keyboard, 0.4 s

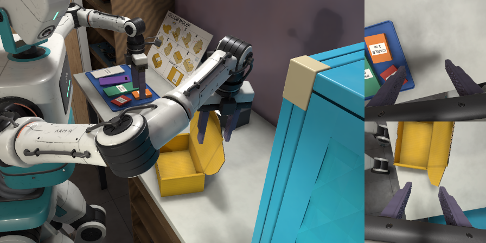R 95 523 701, -7 98 20, 98 3 20, 60. L -160 665 1197, 1 100 -1, 39 -1 -92, 87. Base. Camera 780, 1 56 83, 100 -2 0

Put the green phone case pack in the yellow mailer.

L> a55 f4 w97 q4
